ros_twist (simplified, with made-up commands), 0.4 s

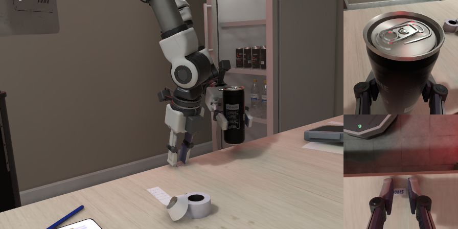R 535 -147 18, -21 21 -95, 71 71 0, 21. L 667 -71 84, 38 -84 -38, -91 -41 0, 50. Camera 705 -998 311, -20 96 -21, 98 19 -6

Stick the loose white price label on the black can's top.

right_twist: {linear: {x: 0.014, y: 0.004, z: 0.027}, angular: {x: 0.02, y: -0.03, z: 0.00}}
right_gripper: {position: 0.019}
left_twist: {linear: {x: 0.000, y: -0.001, z: 0.000}, angular: {x: 0.00, y: 0.00, z: 0.00}}
left_gripper: {position: 0.042}
